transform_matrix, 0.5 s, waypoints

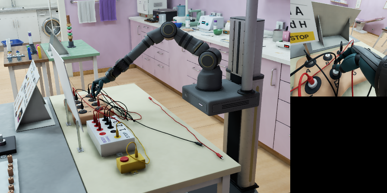R 638 -220 870, 47 41 -78, 65 -76 0, 1, tips 13 30 105, 13 50 106, 5 37 54. Base. Camera 974 1468 1456, -33 -88 -34, -93 36 -4
matrix: 0.591 0.653 0.473 0.638 0.508 -0.757 0.411 -0.220 0.627 -0.003 -0.779 0.870; gripper: 0.001; thumb: 0.013 0.030 0.105; index: 0.013 0.050 0.106; middle: 0.005 0.037 0.054
base: 0.000 0.000 0.000

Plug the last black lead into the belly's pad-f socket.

matrix: 0.590 0.654 0.473 0.636 0.508 -0.757 0.412 -0.223 0.627 -0.003 -0.779 0.869; gripper: 0.000; thumb: 0.013 0.036 0.103; index: 0.014 0.043 0.104; middle: 0.005 0.037 0.055
